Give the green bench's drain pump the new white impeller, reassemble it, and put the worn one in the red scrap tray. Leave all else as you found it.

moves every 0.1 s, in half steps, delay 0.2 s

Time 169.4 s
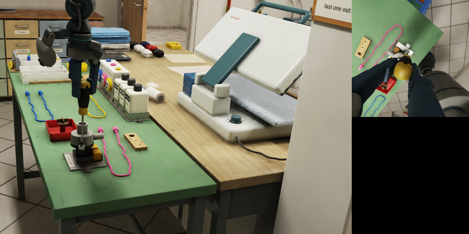C521 R439604552497600499414497449031e363485547

R501504509502622501500
R504504508503622499500
R504504506501622498500
R507504504501622498500
R508504503501622498500
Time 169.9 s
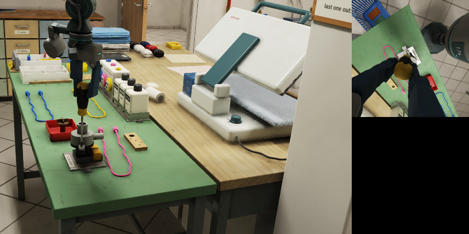C521 R440604555498600503416496554031e364485547

R508504501501622498500
R508504496501622498500
R508504494501622498500
R506504494501622498500
R505504491501622498500
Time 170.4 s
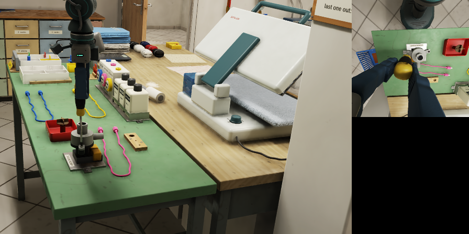C521 R443605555502600503512496599031e364485547

R501504490501622498500
R499504489501624498500
R498504489500622500500
R495504490500622500500
R492504491498622499500
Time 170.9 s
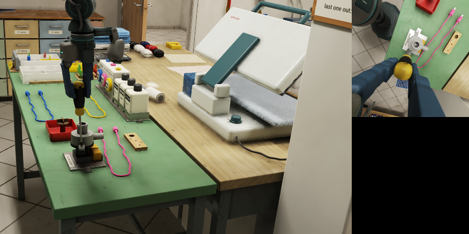C521 R444605552504600500594496533031e364485547

R490504492498614499500
R494504494500574500500
hold
hold
hold
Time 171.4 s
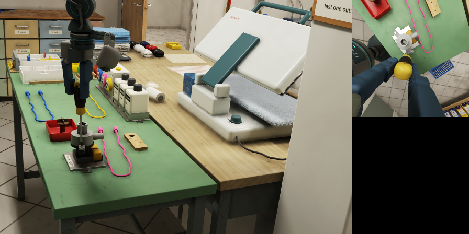C521 R443605550502600498591497459031e364485547

R496494501
R496486501499494497500
R499486504498452499500
R500492506500406500500
R503496510500384500500
